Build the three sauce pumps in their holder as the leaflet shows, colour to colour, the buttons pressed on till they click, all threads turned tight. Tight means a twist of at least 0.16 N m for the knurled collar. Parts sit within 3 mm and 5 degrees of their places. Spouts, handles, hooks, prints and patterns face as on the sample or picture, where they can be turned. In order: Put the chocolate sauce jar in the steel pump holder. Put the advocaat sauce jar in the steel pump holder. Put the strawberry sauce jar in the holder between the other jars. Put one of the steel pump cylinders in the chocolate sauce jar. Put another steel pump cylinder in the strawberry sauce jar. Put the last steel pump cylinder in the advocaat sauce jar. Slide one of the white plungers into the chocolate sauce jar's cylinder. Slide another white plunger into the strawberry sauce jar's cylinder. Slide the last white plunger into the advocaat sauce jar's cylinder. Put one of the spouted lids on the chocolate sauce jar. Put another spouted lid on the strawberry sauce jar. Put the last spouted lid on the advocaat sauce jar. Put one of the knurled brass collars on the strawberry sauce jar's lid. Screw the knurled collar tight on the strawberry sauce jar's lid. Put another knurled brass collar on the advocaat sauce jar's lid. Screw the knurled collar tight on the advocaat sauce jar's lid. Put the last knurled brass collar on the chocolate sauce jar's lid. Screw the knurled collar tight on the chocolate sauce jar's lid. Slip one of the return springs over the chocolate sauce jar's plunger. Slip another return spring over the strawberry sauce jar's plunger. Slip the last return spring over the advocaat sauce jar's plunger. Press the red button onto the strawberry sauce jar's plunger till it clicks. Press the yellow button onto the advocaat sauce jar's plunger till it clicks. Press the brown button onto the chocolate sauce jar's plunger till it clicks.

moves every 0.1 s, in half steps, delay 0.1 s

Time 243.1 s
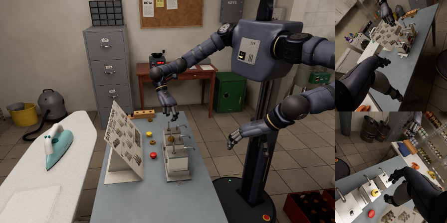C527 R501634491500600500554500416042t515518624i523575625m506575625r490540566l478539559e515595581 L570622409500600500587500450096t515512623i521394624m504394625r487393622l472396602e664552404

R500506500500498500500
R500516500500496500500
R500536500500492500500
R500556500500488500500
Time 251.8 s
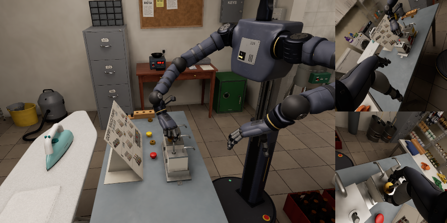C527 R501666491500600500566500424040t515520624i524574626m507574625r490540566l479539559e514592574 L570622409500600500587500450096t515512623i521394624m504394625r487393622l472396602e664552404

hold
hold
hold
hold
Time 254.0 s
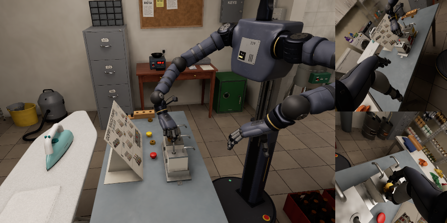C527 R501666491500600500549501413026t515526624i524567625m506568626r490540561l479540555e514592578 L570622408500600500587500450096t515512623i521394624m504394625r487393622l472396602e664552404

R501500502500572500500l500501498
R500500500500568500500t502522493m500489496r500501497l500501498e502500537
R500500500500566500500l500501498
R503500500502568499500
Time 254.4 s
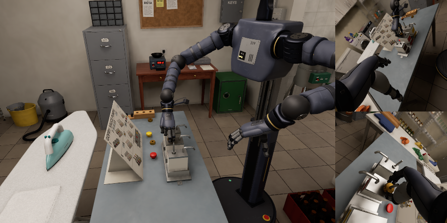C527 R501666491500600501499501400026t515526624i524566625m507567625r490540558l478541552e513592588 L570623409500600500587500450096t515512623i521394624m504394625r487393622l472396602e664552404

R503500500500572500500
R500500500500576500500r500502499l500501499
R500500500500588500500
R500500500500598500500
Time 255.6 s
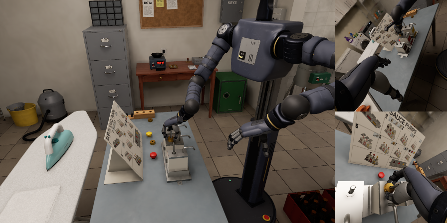C527 R501666490500600499413500549026t515526624i524566625m507568625r490542556l478542551e539616560 L570622409500600500587500450096t515512623i521394624m504394625r487393622l472396602e664552404

R503500500503544497500
R501500502502518499500
hold
Rt504522493m499488495r499501500
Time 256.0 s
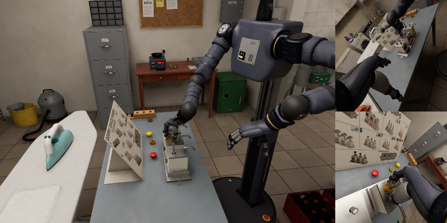C527 R501666490500600500429500571026t515526624i524566625m507568625r490542556l478542551e539611550 L570622409500600500587500450096t515512623i521394624m504394625r487393622l472396602e664552404

Rt503519495i499491498m499490496
R502500499500498500500t501508498i499496499m500496498r500500499e491496502
R502500499500496500500t499499500i500501500m501501500r501499500e487492506
R500500500500492500500t499498500i500502500m501502500e486494508
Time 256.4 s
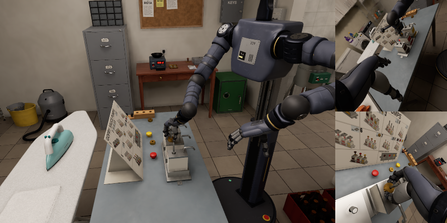C527 R501666490500600500429500570027t516526624i524567625m506568625r490543556l478542551e539611550 L570622409500600500587500450096t515512623i521394624m504394625r487393622l472396602e664552404

R500500500500488500500t499497500i500503500m500503500e486496514
R501500502500474500500t499496500i500503500m500504500
R501498502499456498500t499495500i500504500m500504500r500498502l500498503
R498500501499432498500t500497500m500502500r499499506l500499503
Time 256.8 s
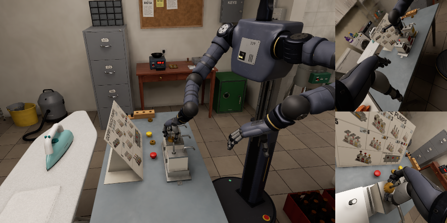C527 R501666490500600500419500558035t515522624i524571625m507572625r491542556l478542551e535610554 L570622408500600500587500450096t515512623i521394624m504394625r487393622l472396602e664552404

R497500503500412500500r499499505l501498506e458490582
R500500503500400500500m499500500l501499503
R500500503500396500500r500500502
R501500502500396500500r500500502l500500502
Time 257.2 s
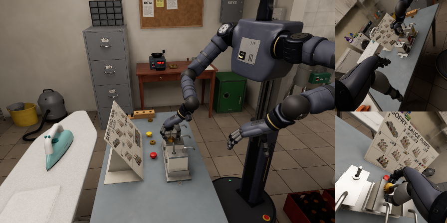C527 R501666490500600501400500495039t515520624i524573625m506574625r490540562l479540556e528609570 L570622409500600500587500450096t515512623i521394624m504394625r487393622l472396602e664552404

R500498500499396498500r500500502
R500498500499396498500r500500502
R498500501499398498500r500500502l500500502
R498500501499408498500r500500502e456434522
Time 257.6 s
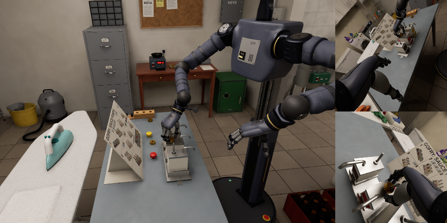C527 R502666491500600502433501426039t515520624i524573625m506574625r490540564l478540558e520601586 L570622409500600500587500450096t515512623i521394624m504394625r487393622l472396602e664552404

R496498501497424500500
R496496498499432498500
R496498498499438498500
R494496499499444498500
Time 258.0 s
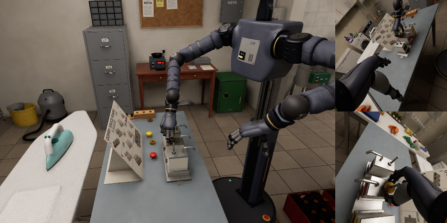C527 R501666491500600501484501401039t515520624i524573625m506574625r490540566l478539559e511588588 L570622409500600500587500450096t515512623i521394624m504394625r487393622l472396602e664552404

R496498498500446500500
R497498497500446500500
R499500498500438500500e518538478
R500500500499426498500
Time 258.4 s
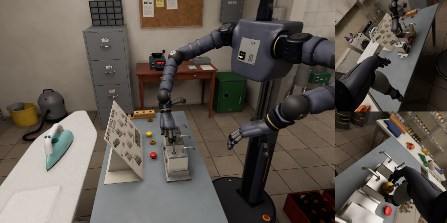C527 R500666491499600501525501403039t515520624i524573625m506574625r490540566l478539559e509584583 L570622409500600500587500450096t515512623i521394624m504394625r487393622l472396602e664552404

R501500502499422498500
R502498499499428498500
R502498499500442500500
R500498500498468501500
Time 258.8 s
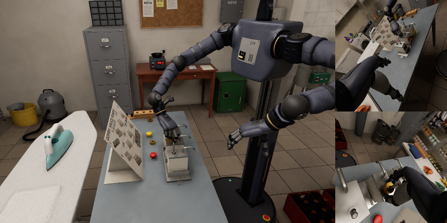C527 R501666491501600500571500430039t515520624i524573625m506574625r490540566l478540559e513590572 L570622409500600500587500450096t515512623i521394624m504394625r487393622l472396602e664552404

hold
hold
hold
R500500500
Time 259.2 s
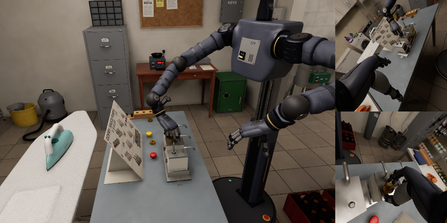C527 R501666491500600499577500436039t515520624i524573625m506574625r490540566l478539559e513589568 L570622409500600500587500450096t515512623i521394624m504394625r487393622l472396602e664552404

Rt500501500i500498500m500498500
Rt500505500i500495500m500495500
Ri500495500m500495500
R500500500t500504500i500495500m500495500
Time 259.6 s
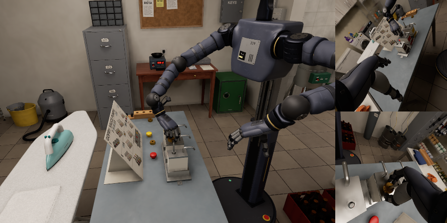C527 R501666491500600500577500436033t515522624i524570625m506570625r490540566l478540559e513589568 L570622408500600500587500450096t515512623i521394624m504394625r487393622l472396602e664552404

Rt500504500i500495500m500495500
Rt500499500i500499500m500499500
Rt500508499i499496499m500497499r500500499l501500499
Rt501516496i499493498m500494497r500500497l501500497
Rt502521494i498490497m500491496
